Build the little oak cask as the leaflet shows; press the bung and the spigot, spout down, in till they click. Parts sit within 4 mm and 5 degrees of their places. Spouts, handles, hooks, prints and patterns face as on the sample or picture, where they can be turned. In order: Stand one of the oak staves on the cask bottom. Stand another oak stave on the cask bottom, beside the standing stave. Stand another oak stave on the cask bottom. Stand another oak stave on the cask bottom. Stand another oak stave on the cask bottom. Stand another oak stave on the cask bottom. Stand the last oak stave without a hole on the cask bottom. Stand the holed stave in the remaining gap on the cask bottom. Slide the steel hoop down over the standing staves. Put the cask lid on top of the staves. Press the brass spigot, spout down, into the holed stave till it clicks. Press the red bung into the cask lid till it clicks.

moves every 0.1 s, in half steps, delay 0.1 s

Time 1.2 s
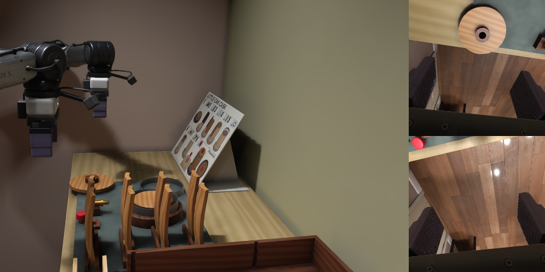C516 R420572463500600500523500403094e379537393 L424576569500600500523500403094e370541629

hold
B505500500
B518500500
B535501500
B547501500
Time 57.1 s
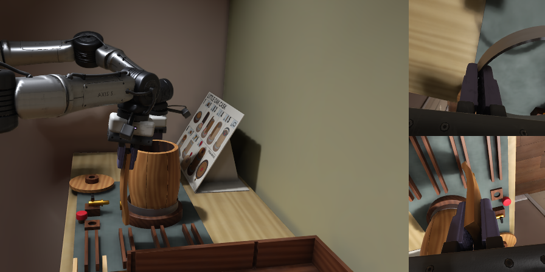C516 R459583476487599496404486475013e416536412 L466599581497599514523515404004e403529618

R461500612502500500500e543492566 L471390513e469434531
R461500612502500498500 L477412510
R466500606 L484440506
R486502584 L494470501
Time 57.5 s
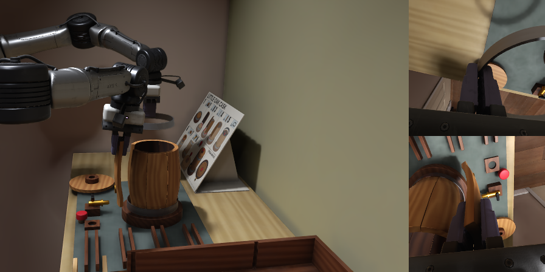C516 R451583500488599497404488475013e425535426 L460577584497599514523515404004e397515625

R510506561 L498488502
R528508535
R534506517
R523504506
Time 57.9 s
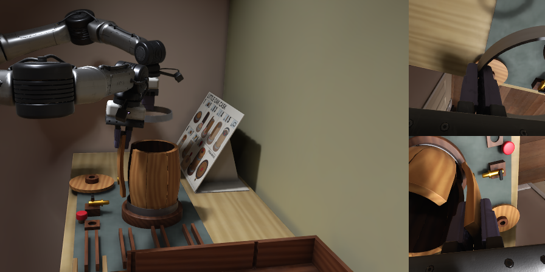C516 R451584514488599497404488475013e430535438 L459573584496599514523515404004e396513625

R510500501
hold
hold
R504508502 L502500500498500498500
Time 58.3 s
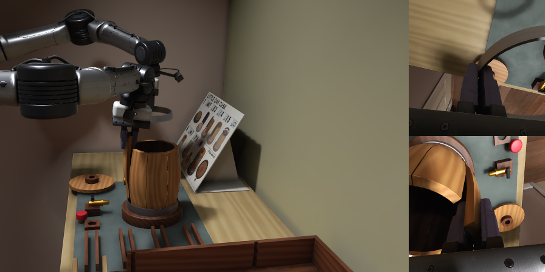C516 R454585514489599497404488475013e431536439 L459573584496599514523515404004e396513625

R508516503
R508522503500500502500 L500498500
R508524501
R504526500498500502500
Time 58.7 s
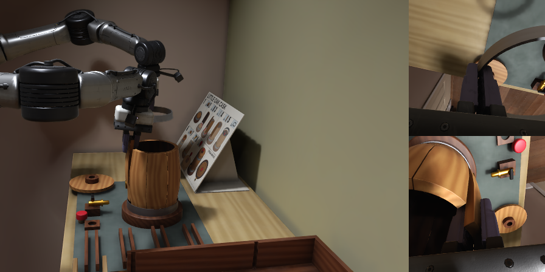C516 R456588515488599497404487475013e431537440 L459573584497599514523514404004e396513626

R502524500e500504502
R500520500
R500514500500500502500
R500508500
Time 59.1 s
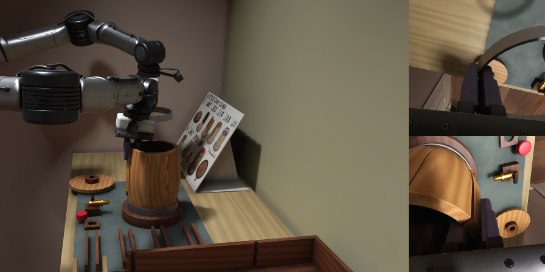C516 R456593515487599496404487475013e432539441 L459573584497599514523514404004e396514626

hold
hold
R498500500500500500517
hold
hold
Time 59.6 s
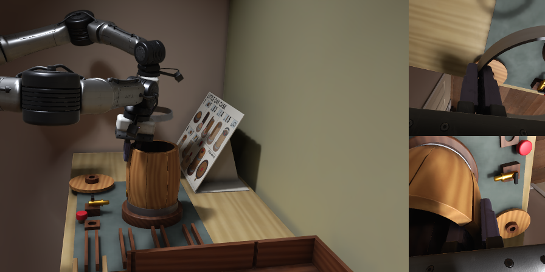C516 R456594515487599497404487475013e432539441 L459573584497599514523514404004e396514626

hold
hold
hold
R502496500
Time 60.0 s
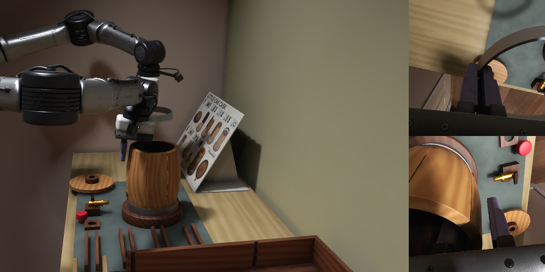C516 R456594515487599496404487475030e432539441 L459573584497599514523514404004e396514626

R504476500
R506452499500496500470
R503436494500482500500
R496436484502464498500 L502498496
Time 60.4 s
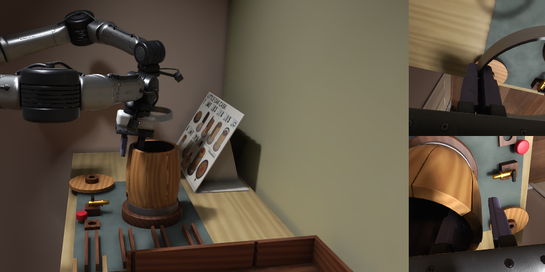C516 R457589515487599496404487474030e432537441 L459573584497599514523514404004e396514626

R480452466503432494500 L504500478
R467470451503406494500e477482446 L507500453
R460482444505392493500 L514502420
R460484446508390495500 L520502398
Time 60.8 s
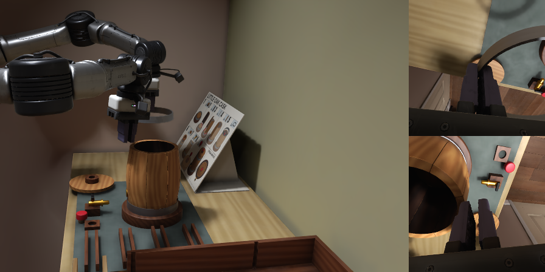C516 R453579508493600494425491435004e429533434 L460574580497599514523514404004e397514622

R462482445508388497500 L522502383e536508402
R463482447508392499500 L522502379e532508394
R468486459508412499500 L520502381e525512393
R475492470506436501500 L519502390
